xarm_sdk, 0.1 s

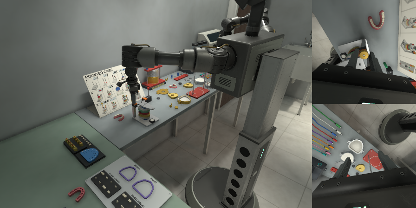R 435 -368 251, 0 0 -100, -85 53 0, 81. L 502 446 139, 0 0 -100, 92 -38 0, 31. Base. Camera -458 1040 755, 67 -55 -50, -63 -78 0
right.set_servo_cartesian([434.7, -368.0, 250.9, -179.9, 0.1, -122.3])
right.set_gripper_position(625)
left.set_servo_cartesian([502.1, 446.4, 139.2, 179.9, 0.1, 67.4])
left.set_gripper_position(241)
base.move(0.0, 0.0, 0.0)

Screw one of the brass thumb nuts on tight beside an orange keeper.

right.set_servo_cartesian([434.8, -367.7, 251.0, -179.9, 0.1, -122.3])
left.set_servo_cartesian([502.3, 446.4, 139.0, 179.9, 0.1, 96.4])
